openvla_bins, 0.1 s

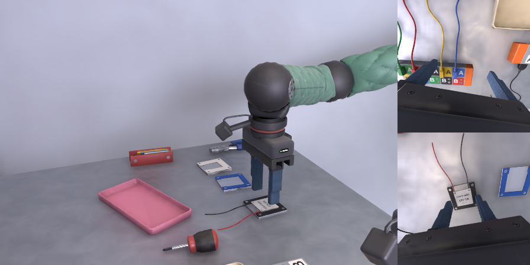R 130 113 827, 2 93 35, -39 -32 86, 51. L 231 206 425, 3 93 35, -17 -35 92, 110. Camera 1341, -2 -93 -35

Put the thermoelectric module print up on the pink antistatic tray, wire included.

128 130 128 128 128 128 117 128 128 128 128 128 128 255
